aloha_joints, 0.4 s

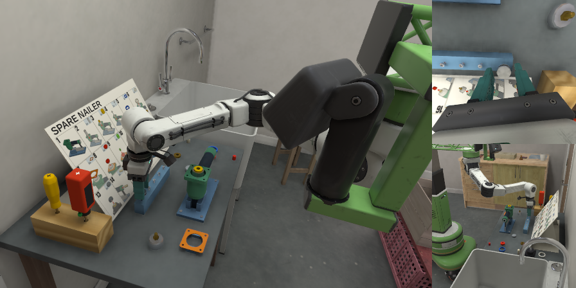R joints 54 81 -97 105 79 -86 37, 856 -78 83, 0 0 -100, -26 96 0, 41. Torso joints 403. Base. Camera 523 485 657, 18 -83 -52, -95 -28 11
[0.945, 1.407, -1.696, 1.839, 1.375, -1.495, 0.644, 0.44, 0.403, 0.000, 0.000, 0.000]

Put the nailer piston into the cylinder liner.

[0.945, 1.406, -1.696, 1.839, 1.375, -1.495, 0.644, 0.16, 0.403, 0.000, 0.000, 0.000]
